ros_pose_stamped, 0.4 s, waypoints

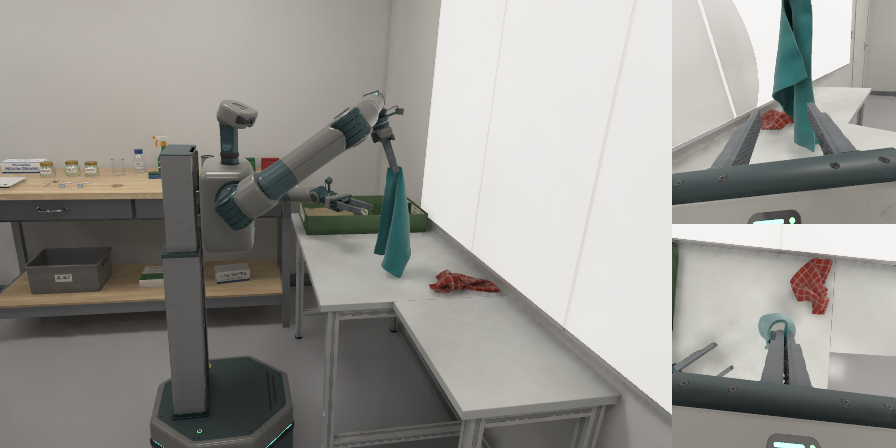R 657 -20 1203, 37 -4 -93, -9 -100 0, 3. L 596 148 999, 61 -79 -3, -79 -61 1, 70. Base. Camera 79 -1640 1536, 21 93 -31, 98 -20 4
right_pose: {position: {x: 0.6566, y: -0.0201, z: 1.2027}, orientation: {x: 0.981, y: -0.044, z: 0.191, w: 0.010}}
right_gripper: {position: 0.0028}
left_pose: {position: {x: 0.5956, y: 0.1483, z: 0.9994}, orientation: {x: 0.646, y: -0.315, z: 0.623, w: 0.308}}
left_gripper: {position: 0.0705}
base: {forward: 0.0000, left: 0.0000, turn_left: 0.000}

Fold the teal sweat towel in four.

right_pose: {position: {x: 0.6566, y: -0.0198, z: 1.2027}, orientation: {x: 0.977, y: -0.096, z: 0.189, w: 0.021}}
right_gripper: {position: 0.0000}
left_pose: {position: {x: 0.5996, y: 0.1404, z: 0.9998}, orientation: {x: 0.648, y: -0.305, z: 0.631, w: 0.298}}
